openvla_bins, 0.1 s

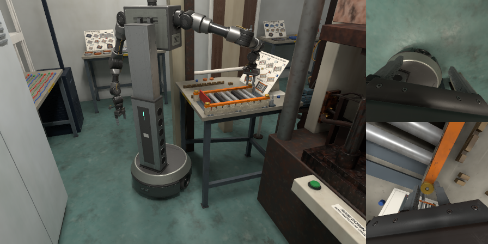R 515 -294 1765, 3 88 48, -77 -29 56, 35. L -562 -9 2099, 2 88 48, 28 -46 84, 110. Base. Camera 1549, -2 -88 -48

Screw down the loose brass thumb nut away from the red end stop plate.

128 129 128 127 89 106 102 128 128 128 128 128 128 255 128 128 128
